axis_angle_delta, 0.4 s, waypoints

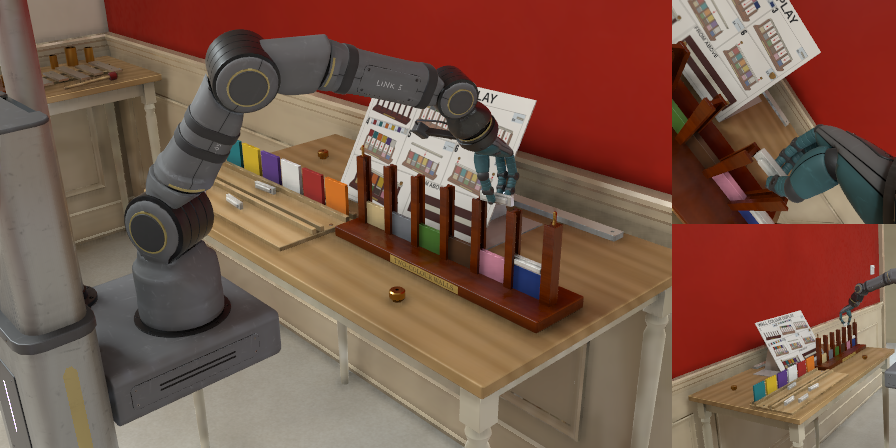R 529 -223 957, -1 -13 -99, 100 5 -2, 11, tips 13 28 104, 17 52 105, 4 51 105. Base. Camera -419 -1017 1461, 56 72 -41, 78 -63 -5

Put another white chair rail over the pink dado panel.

position: 0.0 0.0 -0.6; rotation: 1.00 0.06 -0.01 3.6; gripper: 0.0; thumb: 0.1 2.1 -0.9; index: 0.0 -1.3 -0.5; middle: 0.0 -0.9 -0.3
base: 0.0 0.0 0.0
